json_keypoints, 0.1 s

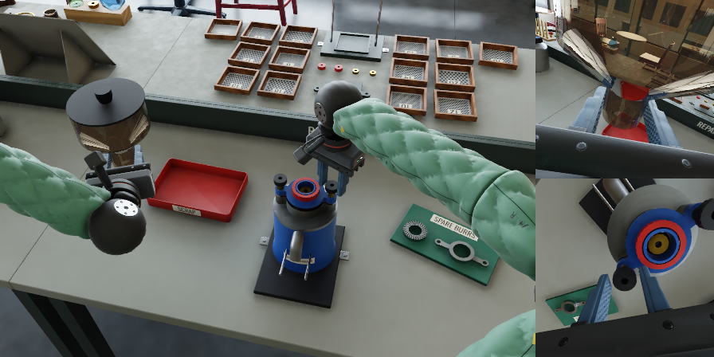R 818 -200 247, -1 0 -100, 38 92 0, 37. L 668 180 371, 86 48 -16, 49 -87 0, 47. Base. Camera 102 -318 1016, 65 24 -72, 31 -95 -4
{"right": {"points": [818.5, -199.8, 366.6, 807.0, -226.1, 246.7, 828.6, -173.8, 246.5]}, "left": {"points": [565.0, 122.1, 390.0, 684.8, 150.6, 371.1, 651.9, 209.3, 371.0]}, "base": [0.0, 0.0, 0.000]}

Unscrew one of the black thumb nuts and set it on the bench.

{"right": {"points": [817.9, -199.8, 366.8, 795.4, -217.5, 246.9, 839.4, -181.8, 246.8]}, "left": {"points": [564.9, 122.1, 390.3, 682.4, 155.0, 371.5, 654.3, 205.0, 371.4]}, "base": [0.0, -0.1, -0.001]}
